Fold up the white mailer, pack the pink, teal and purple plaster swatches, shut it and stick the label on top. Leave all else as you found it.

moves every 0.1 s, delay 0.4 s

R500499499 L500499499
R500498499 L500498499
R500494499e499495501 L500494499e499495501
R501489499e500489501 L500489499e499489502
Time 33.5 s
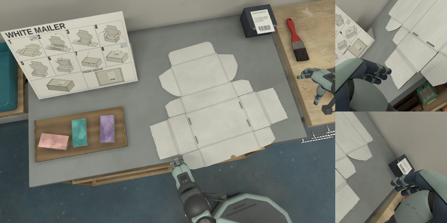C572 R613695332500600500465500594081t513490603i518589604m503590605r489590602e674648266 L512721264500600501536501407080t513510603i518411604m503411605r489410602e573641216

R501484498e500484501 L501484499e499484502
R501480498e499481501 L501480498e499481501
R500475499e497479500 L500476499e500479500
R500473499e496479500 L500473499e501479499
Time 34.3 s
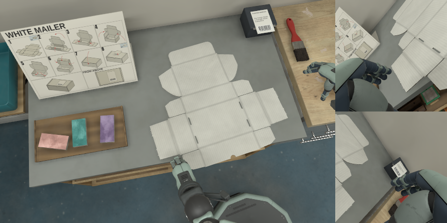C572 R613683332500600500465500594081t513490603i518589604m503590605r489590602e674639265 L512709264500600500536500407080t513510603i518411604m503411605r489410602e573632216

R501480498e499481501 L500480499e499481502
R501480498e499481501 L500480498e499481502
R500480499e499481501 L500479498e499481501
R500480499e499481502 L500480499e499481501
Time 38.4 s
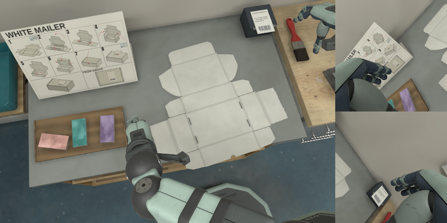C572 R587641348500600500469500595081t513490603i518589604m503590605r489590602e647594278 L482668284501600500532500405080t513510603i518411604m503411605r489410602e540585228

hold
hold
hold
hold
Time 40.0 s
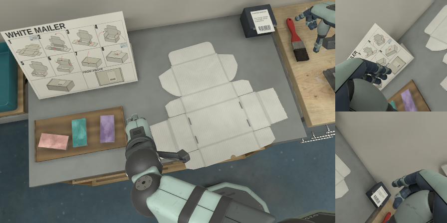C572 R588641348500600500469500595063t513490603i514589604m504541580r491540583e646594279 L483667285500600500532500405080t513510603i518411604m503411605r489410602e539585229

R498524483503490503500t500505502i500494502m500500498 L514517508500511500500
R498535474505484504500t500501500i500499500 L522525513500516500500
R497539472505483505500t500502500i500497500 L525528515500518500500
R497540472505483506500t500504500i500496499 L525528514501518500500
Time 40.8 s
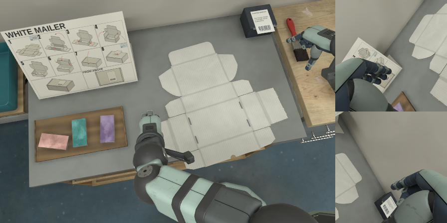C572 R586655339494600506451492587054t513493604i513583606m505537562r491534555e660600280 L491677290500600500511500401080t513510603i518411604m503411605r489410602e534587235

R497540473505483505500t500505494i500496494e520538511 L523527514501518500500
R496540473505483505500t500504495i500496494 L524527514500518500500
R496542471505484504500t500507499i500494500m500500499 L524528514500518500500
R494543470505487504500t500501498i500500499m501500500 L523527514501518499500
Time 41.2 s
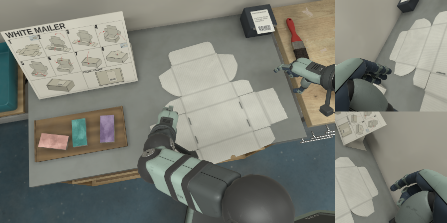C572 R584673328484598511431481570044t513501601i513579604m505537562r491534555e673611283 L502690297501600500483500401080t513510603i518411604m503411605r489410602e528593244

R491544470504491504500t500502500i500498500m501500500 L522527514501517499500
R489545471503496503500t500505499i501493498m500500498r500500498 L522528514500517500500
R487544471503501502500t500499498i500499497m499500500r501500500 L523528514500518500500
R486543471502505501500t500501496i500499495r500500501 L523527514501518500500
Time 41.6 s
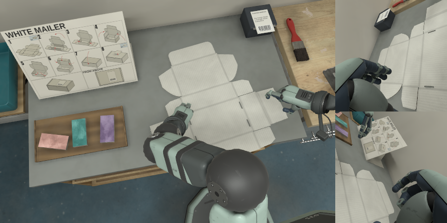C572 R582692316474596512417471548035t513507595i513572596m505537562r491534555e681627288 L512702305500600500456501410080t513510603i518411604m503411605r489410602e525602254

R486541471501506501500t500500497i500500496 L522526513501517500500
R486539473501507501500t500504499i500496498r500500499e469562516 L521525512500516499500
R487539474501508501500t500500499i500500499r500501500e462567510 L520524512500515499500
R489540475500507501500t500503500i500498500r501500500e458568501 L520524512501515500500
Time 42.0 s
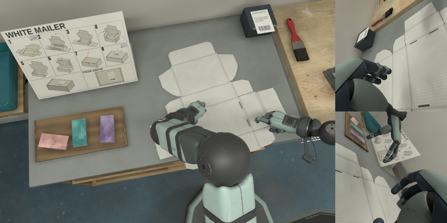C572 R578712303468594515416465541029t513511594i514567595m505537561r492534554e677643295 L522715312501600500433501425080t513510603i518411604m503411605r489410602e523613263

R492539481501505501500t500503499r500500501e468557493 L520527512501516500500
R496535489501503501500t500509498i501491498m500500499r500500499 L520531512501516500500
R498522495t500501500i500498500m500500501r499500500 L513534507501510500500
Rt500502499i500496499m501500500 L506535502500504500500
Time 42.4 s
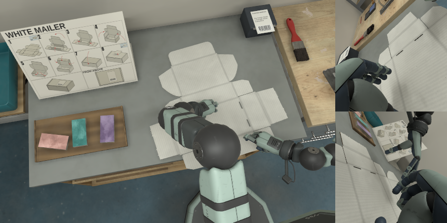C572 R572730292469593519421463549027t513512591i513567592m505537562r492534555e663669302 L532727318502600500417502445080t513510603i518411604m503411605r489410602e523627270

Rt501509498i501491497m500500498r500500498 L501532500
Rt500499500i500501500m500500501r500500501 L500526499
R500499498t500498501m500500501r500500501 L499514498
R500500499500501500500i499506502
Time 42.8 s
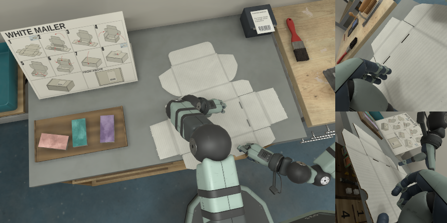C572 R569744287469593521424463553019t513517590i514561591m505537562r492534555e654687299 L540741324502600501407502464080t513510603i518411604m503411605r489410602e522644275

hold
Rt500499500
Lm499499502
Lt500498501m499498502
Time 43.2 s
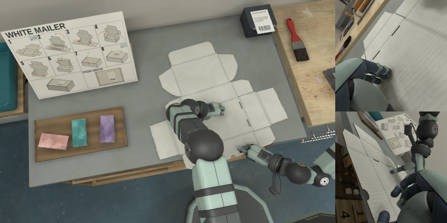C572 R569744286469593522424462553018t513518590i514561590m505536562r491534555e654687299 L540749324503600502406503465080t512511603i518411604m504411604r489410602e520653275

hold
R499499501 Lm498498502
L499512497t500498501
hold
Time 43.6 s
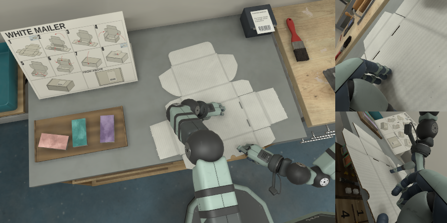C572 R569744286469593522424462553021t513516590i514563591m505537563r491534556e653687299 L540749324503600502406503465080t513512603i518411604m504411604r489410602e520653275

Lm498498502
hold
R500506501
R499517501 Lm497497501
R498523502 Lt500497501
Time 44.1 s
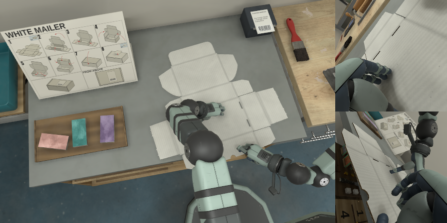C572 R569744286469593522424462553021t513516590i514563591m505537563r491534556e653687299 L540749324503600503406504465080t513511603i518411604m504411605r489410602e520653275

R498521506
R497515511
R495507515501499501500
R496497514502500502500 Lm497497500
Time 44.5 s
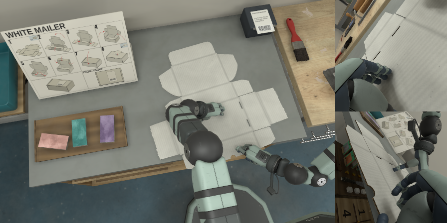C572 R569749286469593522424462553021t513516590i514563591m505537563r491534556e652688299 L540749324504600503406504465080t513511603i518411604m504411606r489410602e520653275

R499488509503500503500
R499479505504500505500
R499475506504500507500 Lm497496501
R498474511504500506500 L499512498m497496501
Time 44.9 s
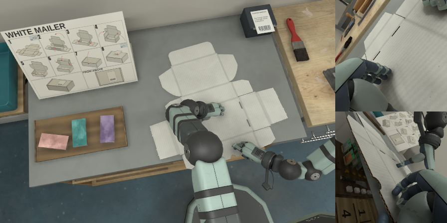C572 R567754291468592523425461552021t513516590i514562591m505537563r491534556e650688300 L540749324504600503406504465080t513511603i518411604m504411606r489410602e520653275

R497474518
R496478522500500500500t499502499e508471510
R495484527497500497500e507463511
R496490530495500495500
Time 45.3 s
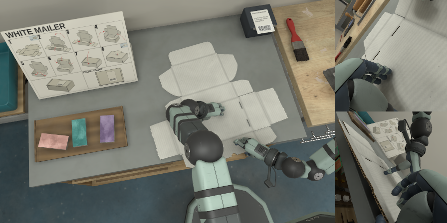C572 R566745294460588528428452550023t514514591i514563591m505537563r491534556e652686300 L540749324503600503406504465080t513511603i518411604m503410605r489410602e520653275

R497495533494500493500t498503498
R498502533494500490500 Lm500500501
R498508533494500490500t497503499 Lm503502501
R499513531493501490500 Lt501499500m504504501
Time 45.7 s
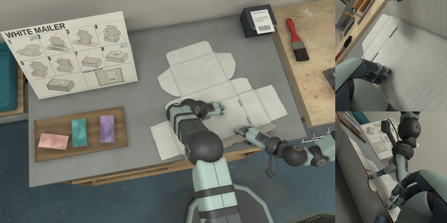C572 R565737303462589526427453550023t515514591i514563591m505537563r491534556e655675304 L540749325503600503407503465080t513510603i518411604m500408605r489410602e520653275

R501517527493501490500 Lm505505501
R503517521495500491500t496502500 Lt502500500m505507501
Rt495502501 Lt503499500m504508501
R508503498501499500500t493497501i499504500 Lm504509502
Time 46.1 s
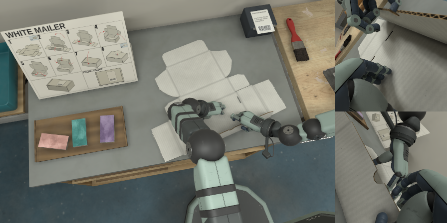C572 R564738316473595518422468554021t515516589i514563591m505537563r491534556e653659307 L541749325502600502407503464080t511509603i518411604m499405605r489410602e521653275

R515490483504495505500t493494502i499505500m500499499e526504494 Lt503499501m504509502
R521485473506492509500t498496501i500503500m500499499e540508488 Lt503499501m504509502
R524489470507491511500t501495501i499504500e542515484 Lt503499501m503510502
R525496474506491511500t503496500i500503500e538519482 Lt504499500
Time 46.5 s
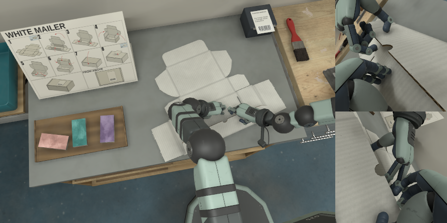C572 R565742322482598512420478555020t514517589i514563591m505537563r491534556e648655309 L541749325501600502407502464080t511510603i518411604m501406604r489410602e521653275

R528502481506492511500t502497500 Lm502510503
R531505489506493512500t502499500m500500501 Lm502509503
R533505498506494513500 Lt505499501
R528504502505495511500 Lt505498501m501509503
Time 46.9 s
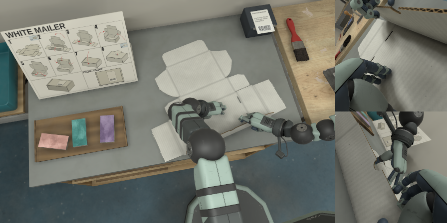C572 R574737312466593517418462543028t510511591i513568591m505536561r491534556e662658304 L541749325502600502407503465080t511511603i518411604m504409604r489410602e521653275

R514503501503497506500
R502501499 Lt505497501
R498500499 Lt506497501m500509503
hold
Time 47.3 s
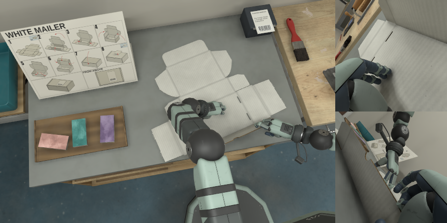C572 R587738309448583521423444531031t513509591i513570591m505536562r491534556e677665295 L541749325502600503406503465080t512511603i518411604m505410605r489410602e521653275

Lt506497501
Lt506496501m499509502
Lm499510502
R499500499
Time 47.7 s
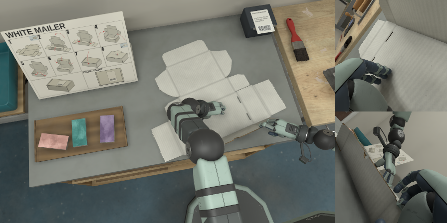C572 R589739309445581521425441529031t513509591i513570591m505536562r491534556e679666293 L541749325503600503406504465080t512510603i518411604m505410605r489410602e520653275

Lt506495501
Lt507495501
Lt507494501m499510501
Lt507495501
Lt507497500
Lm498511502
Lm498512502
Lt509496501
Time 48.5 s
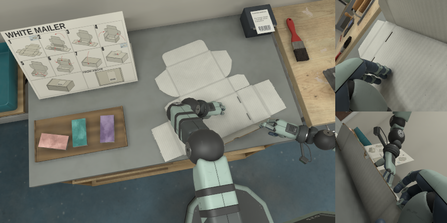C572 R589739309445581521424441529031t513509591i513570591m505536562r491534556e680666293 L541749325502600503406503466080t512510603i518411604m504409605r489410602e520653275

hold
Lt508496501
R498500500 Lm498512503
Lt508495501
hold
Lm498513503
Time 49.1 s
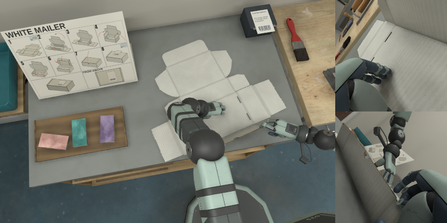C572 R589739309445581521424441529031t513509591i513570591m505536562r491534556e680666293 L541749325502600503406503466080t512511602i518411604m504410604r489410602e521653275

hold
Lt508496501
hold
Lm499513502
Lt507496501m499513502
hold
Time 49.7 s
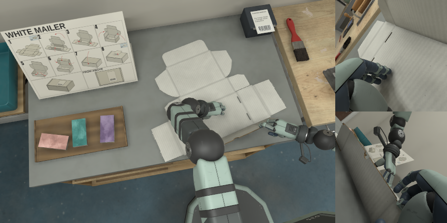C572 R589739309445581521424441529031t513509591i513570591m505536562r491534556e679666293 L541749325503600503406503466080t513510602i518411604m503410605r489410602e520653275

hold
R501498513500495500500 Lt506496501
R503497526500490500500
R503496530500489499500 Lt505496501
R501496529500488499500
R493495526500486500500
R484495523500484500500
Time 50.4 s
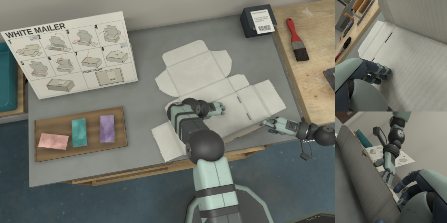C572 R590738313444581518423441525031t513509591i513570591m505536562r491534556e679665294 L541749325503600503406503466080t514510602i518411604m503410605r489410602e520653275

R478497518500483500500 Lt504496501
R475498513500483500500 Lm499513501
R475499506500483500500t498500499
R475499499500483500500
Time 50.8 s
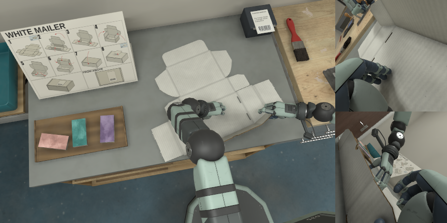C572 R588736324442581506420441509031t514509591i513570591m505536562r491534556e674661298 L541749325503600503406503466080t514510602i518411604m503410605r489410602e520653275

R477498493500483500500
R478497488500483500500 Lt503495501
R480497482500483500500
R483498478500483500500 Lm499513502
